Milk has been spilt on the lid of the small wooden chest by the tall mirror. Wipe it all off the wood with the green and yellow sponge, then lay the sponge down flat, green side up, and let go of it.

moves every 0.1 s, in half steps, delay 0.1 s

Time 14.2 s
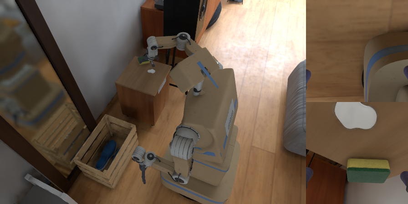C550 R482774586486582555403500475125t500429646i500570647e543707552 L482842385522597490541500591126t500575646i500426647e531791363

R474490521e471490476
R469492525e464498471
R470492523e468502472
R479490517
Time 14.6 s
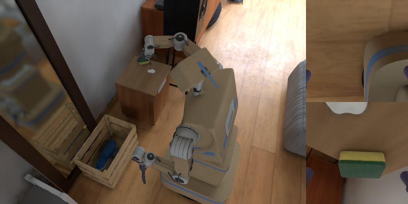C550 R476773591486582555403501475125t500429646i500570647e538704548 L482842385522597490541500591126t500575646i500426647e531791363

R490494508
hold
hold
hold
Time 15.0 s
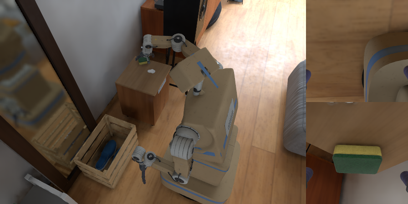C550 R474772593486582555403500475125t500429646i500570647e535704545 L482842385522597490541500591126t500575646i500426647e531791363

hold
hold
R505496496
hold
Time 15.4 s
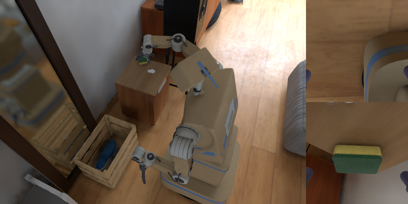C550 R474772593486582555403500475125t500429646i500570647e535704545 L482842385522597490541500591126t500575646i500426647e531791363

hold
R501496498
hold
R502498501t500506500i500496500
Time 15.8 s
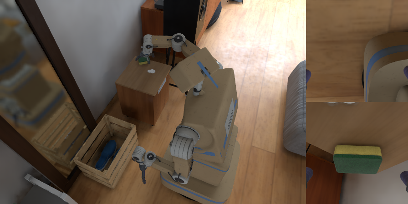C550 R474772593486582555403500475125t500429646i500570647e535704545 L482842385522597490541500591126t500575646i500426647e531791363

R499506512
R496518524
R492528533t500502500i500497500
R491532535t500504501i500490502
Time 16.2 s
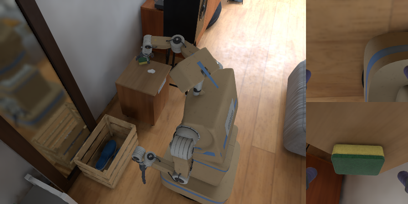C550 R473775597486582555403500475114t500435646i500566647e534706544 L482842385522597490541500591126t500575646i500426647e531791363

R492530531502500501500t500501500i500498500
R495530526t500507502i500488502
R498530521t500498500i500503499
R500524514t500506501i500490501
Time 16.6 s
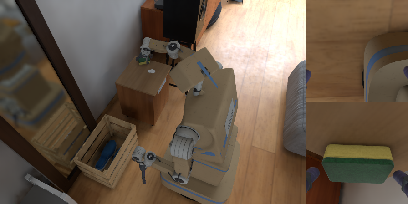C550 R471783603486582555403500475102t500440648i500558649e528714539 L482842385522597490541500591126t500575646i500426647e531791363

R500510507t500496498i500506498
hold
hold
hold
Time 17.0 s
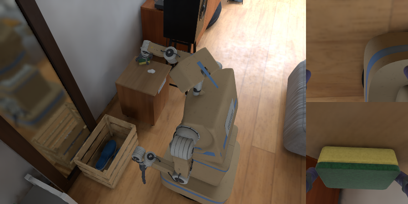C550 R470785605485582555403500475108t500437646i500561647e524720534 L482842385522597490541500591126t500575646i500426647e531791363

hold
hold
Rt500515500i500488500
hold
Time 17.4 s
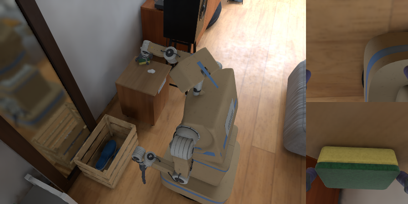C550 R470785605485582556403500475110t500436646i500563647e524720534 L482842385522597490541500591126t500575646i500426647e531791363

Ri500488500
Ri500495500
Rt500503500i500495500
Rt500504500i500495500
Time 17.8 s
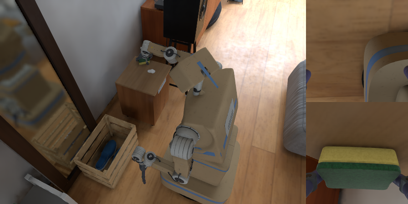C550 R470785605485582556403500475087t500449646i500553647e524720534 L482842385522597490541500591126t500575646i500426647e531791363

Rt500500501i500495500
Rt500502500i500494500
Rt500503500
hold
